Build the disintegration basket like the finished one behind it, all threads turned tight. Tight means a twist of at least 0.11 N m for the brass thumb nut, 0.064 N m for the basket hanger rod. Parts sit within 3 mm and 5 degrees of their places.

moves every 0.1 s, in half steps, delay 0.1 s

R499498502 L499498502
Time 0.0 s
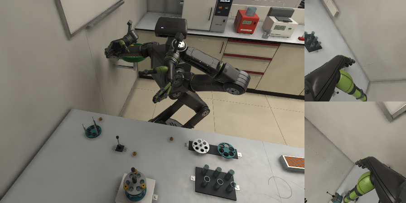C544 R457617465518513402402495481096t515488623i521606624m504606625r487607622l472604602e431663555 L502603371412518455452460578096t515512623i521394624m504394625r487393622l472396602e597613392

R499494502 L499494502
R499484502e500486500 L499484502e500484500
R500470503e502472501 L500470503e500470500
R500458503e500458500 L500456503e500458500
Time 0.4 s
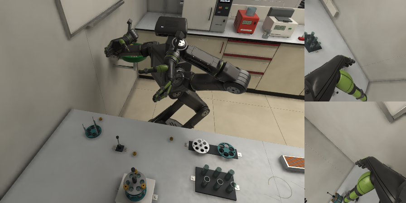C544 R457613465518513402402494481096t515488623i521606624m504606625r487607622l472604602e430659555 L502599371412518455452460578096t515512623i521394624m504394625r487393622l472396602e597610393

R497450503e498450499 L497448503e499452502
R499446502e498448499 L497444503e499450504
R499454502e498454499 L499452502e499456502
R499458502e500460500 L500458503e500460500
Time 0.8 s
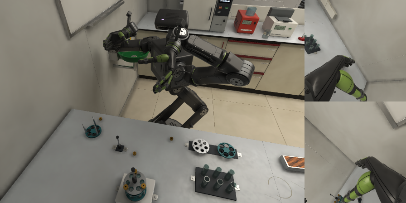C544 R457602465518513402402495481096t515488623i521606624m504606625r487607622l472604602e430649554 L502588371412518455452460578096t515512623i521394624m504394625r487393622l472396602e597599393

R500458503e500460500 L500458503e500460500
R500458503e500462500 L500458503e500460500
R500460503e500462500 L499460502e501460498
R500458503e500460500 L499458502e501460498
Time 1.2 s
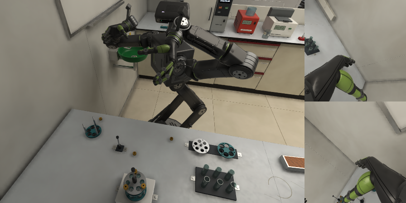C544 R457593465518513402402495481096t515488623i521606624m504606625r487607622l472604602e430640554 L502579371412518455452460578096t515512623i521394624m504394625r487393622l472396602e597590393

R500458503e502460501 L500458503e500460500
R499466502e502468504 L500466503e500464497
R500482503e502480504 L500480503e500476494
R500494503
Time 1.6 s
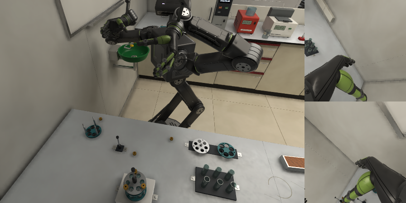C544 R457586465518513402402494481096t515488623i521606624m504606625r487607622l472604602e430633555 L502572371412518455452460578096t515512623i521394624m504394625r487393622l472396602e597583392

hold
hold
hold
hold
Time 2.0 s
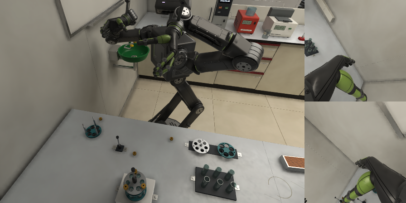C544 R457586465518513402402495481096t515488623i521606624m504606625r487607622l472604602e431633555 L502573371412518455452460578096t515512623i521394624m504394625r487393622l472396602e597583392

Re501506487
Re500530460
Re504542437
Re509542428
R502496501e512540425
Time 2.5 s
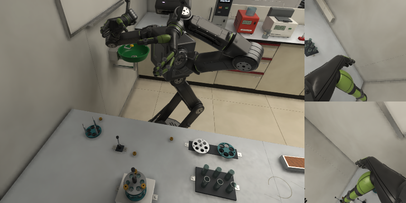C544 R456586465518513403402495481096t515488623i521606624m504606625r487607622l472604602e431640544 L502573371412518455452460578096t515512623i521394624m504394625r487393622l472396602e597583392

Re516536424
Re519534426
Re523530427
hold
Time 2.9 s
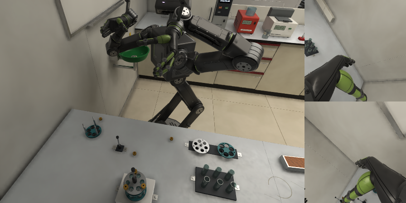C544 R457586465518513403402495481096t515488623i521606624m504606625r487607622l472604602e436648527 L502573371412518455452460578096t515512623i521394624m504394625r487393622l472396602e597583392

hold
hold
R500500503
R504510498501492490500e501510508
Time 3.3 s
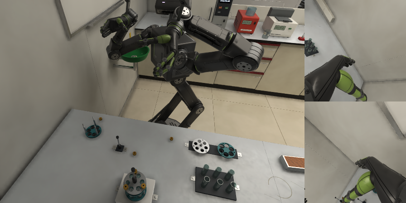C544 R456586465518513402402495481096t515488623i521606624m504606625r487607622l472604602e436648526 L502573371412518455452460578096t515512623i521394624m504394625r487393622l472396602e597583392

R507524492501486480500e502518523
R507534485504480471500e502524534
R510542482507474464500e503530542
R511550481507468458500e514542536
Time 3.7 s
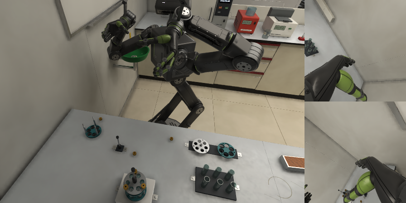C544 R458592462532511406406512469096t515488623i521606624m504606625r487607622l472604602e437654533 L502573371412518455452460578096t515512623i521394624m504394625r487393622l472396602e597583392

R514554478507466453500e527558515
R516554479505468451500e531558513
R516548482504468450500e530552521
R515544489502470449500
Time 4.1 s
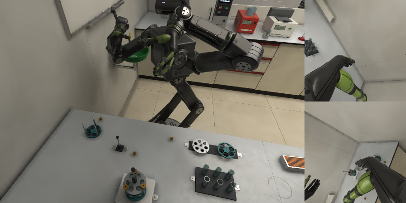C544 R462604457556499417426544449096t515488623i521606624m504606625r487607622l472604602e443666537 L502573371412518455452460578096t515512623i521394624m504394625r487393622l472396602e597583392

R515540495501472448500
R515534497499474449500e537546519
R514530499498476448500e536542523
R511528502499478446500e546548508
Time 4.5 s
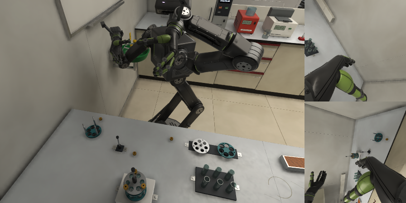C544 R466611456567474431461567437096t515488623i521606624m504606625r487607622l472604602e452677540 L502573371412518455452460578096t515512623i521394624m504394625r487393622l472396602e597583392

R510526504499478446500e560552486
R507524504498480445500e565550483
R505522504499482443500e563546491
R502520507500484445500e559538496
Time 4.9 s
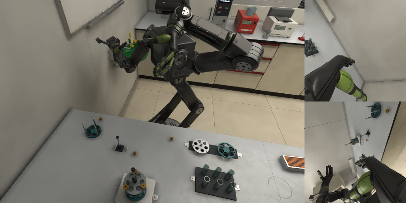C544 R467617456560445442503574433096t515488623i521606624m504606625r487607622l472604602e465688538 L502573371412518455452460578096t515512623i521394624m504394625r487393622l472396602e597583392

R498518509500484445500
R496520507500484445500
R495520506502486443500
R495518506502486443500
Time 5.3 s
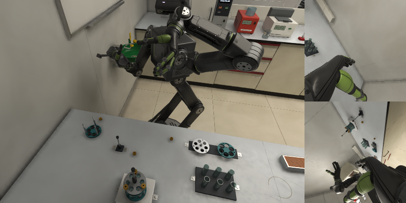C544 R466621458538424447541565436096t515488623i521606624m504606625r487607622l472604602e478695538 L502572371412518455452460578096t515512623i521394624m504394625r487393622l472396602e597583392

R492518506504486443500
R490518505504484443500
R489518504504484443500e552514498
R487518502506484444500e551512499
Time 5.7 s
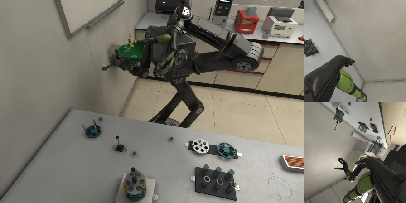C544 R463624458508415448572541444096t515488623i521606624m504606625r487607622l472604602e490699539 L502572371412518455452460578096t515512623i521394624m504394625r487393622l472396602e597583392

R487518502506484444500e546510502
R487518502506484444500e541508504
R487518499506484444500e539506504
R489514498506482444500e534504503
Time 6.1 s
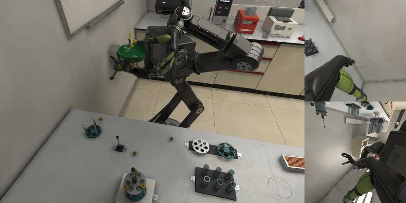C544 R459629458479421443589508455096t515488623i521606624m504606625r487607622l472604602e499700540 L502573371412518455452460578096t515512623i521394624m504394625r487393622l472396602e597583392

R487514497506480444500e531502503
R485512495505480446500e529502504
R485510495504480443500e526502504
R485508495503482444500
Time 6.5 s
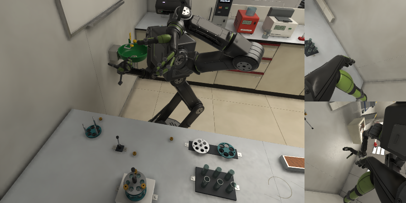C544 R456633456457437435590471469096t515488623i521606624m504606625r487607622l472604602e506701540 L502572371412518455452460578096t515512623i521394624m504394625r487393622l472396602e597583392

R485508495502480446500
R484506494500480445500
R484504494499480443500
R483502496495482445500
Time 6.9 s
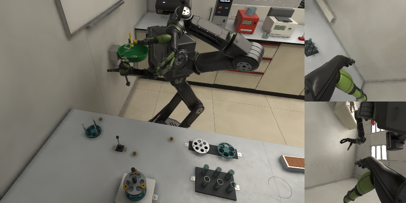C544 R452635454445460427574435481096t515488623i521606624m504606625r487607622l472604602e509701542 L502572371412518455452460578096t515512623i521394624m504394625r487393622l472396602e597583392

R481502494495482445500
R480502493493482444500
R478502494490482444500
R477504496489484445500
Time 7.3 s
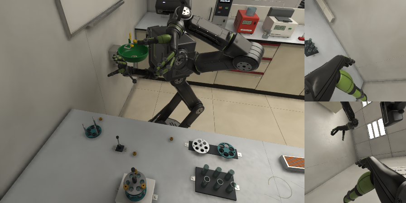C544 R448637452443480420541409493096t515488623i521606624m504606625r487607622l472604602e509701542 L502572371412518455452460578096t515512623i521394624m504394625r487393622l472396602e597583392

R477504496489486445500
R474506496488488444500
R474510496486490443500
R474514496486492443500
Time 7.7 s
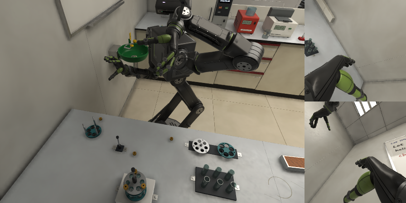C544 R443639451447496415500400505096t515488623i521606624m504606625r487607622l472604602e510701541 L502572371412518455452460578096t515512623i521394624m504394625r487393622l472396602e597583392

R476516495488492444500
R476522495486494443500
R474528496486496443500e505498488
R476534497487498441500e490500499
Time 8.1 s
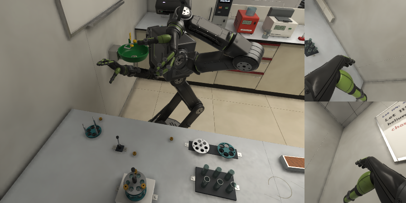C544 R438644449453509412457411514096t515488623i521606624m504606625r487607622l472604602e511701539 L502572371412518455452460578096t515512623i521394624m504394625r487393622l472396602e597583392

R477536499489502443500e479500506
R480544499490504441500e475500507
R483552498492506442500e469500508
R487556499496508444500e467500508
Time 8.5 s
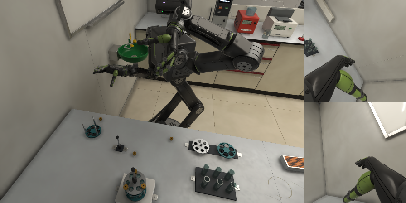C544 R434654448458520411424439522096t515488623i521606624m504606625r487607622l472604602e506701540 L502572371412518455452460578096t515512623i521394624m504394625r487393622l472396602e597583392

R490558502498508445500e462498507
R493552502498508453500e462498507
R496544502499506462500e464496505
R496532502501504472500e472496502
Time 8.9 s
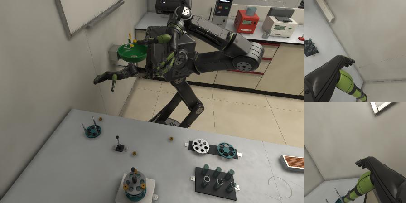C544 R432666448463532413408472528096t515488623i521606624m504606625r487607622l472604602e498700542 L502573371412518455452460578096t515512623i521394624m504394625r487393622l472396602e597583392

R497520503501504480500e483498498
R499510502
R499502502500500497500
R499498502
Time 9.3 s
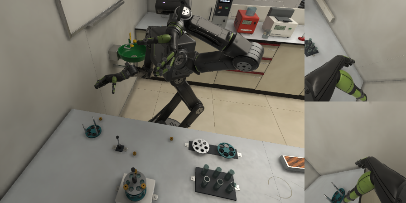C544 R432671448466537414406484530096t515488623i521606624m504606625r487607622l472604602e496700542 L502573371412518455452460578096t515512623i521394624m504394625r487393622l472396602e597583392

hold
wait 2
R497498503
R497496503
hold
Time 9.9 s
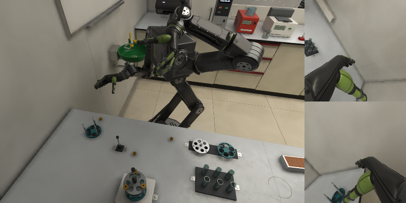C544 R431670449466537413406484530096t515488623i521606624m504606625r487607622l472604602e496700542 L502572371412518455452460578096t515512623i521394624m504394625r487393622l472396602e597583392

hold
hold
B502498504
B508493515
B517485530
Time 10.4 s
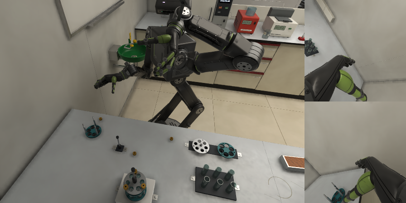C544 R432670448467537413406484529096t515488623i521606624m504606625r487607622l472604602e493700542 L503573371413518455451460578096t515512623i521394624m504394625r487393622l472396602e597583394

B526478545
B533473556
B538469565
B540467569
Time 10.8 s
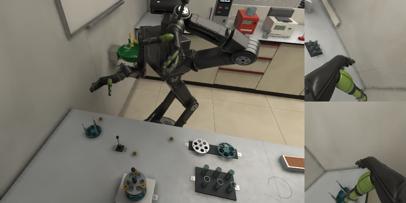C544 R424670438480537409402484515096t515488623i521606624m504606625r487607622l472604602e469700539 L506572372420518442441461570096t515512623i521394624m504394625r487393622l472396602e596582410

R501500498 B540467568
B538470564
B533474557
B526479546
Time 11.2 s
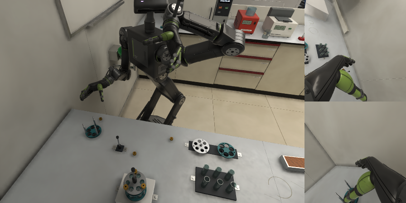C544 R417670421499537407401484495096t515488623i521606624m504606625r487607622l472604602e442700530 L511572373434518427428461557096t515512623i521394624m504394625r487393622l472396602e592583428

B518484532
B509492516
hold
hold
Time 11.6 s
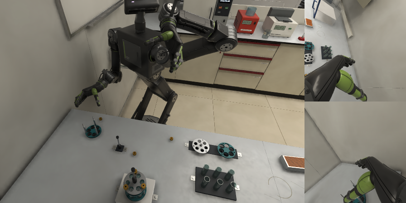C544 R415670414507537407402484487096t515488623i521606624m504606625r487607622l472604602e434700526 L512572374440518422423461550096t515512623i521394624m504394625r487393622l472396602e590583434

hold
hold
hold
hold
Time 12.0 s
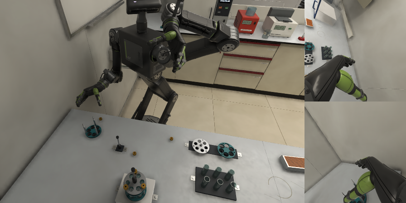C544 R417670414506537407402484487096t515488623i521606624m504606625r487607622l472604602e435700526 L514572374440518422423460550096t515512623i521394624m504394625r487393622l472396602e590583434

hold
hold
hold
hold
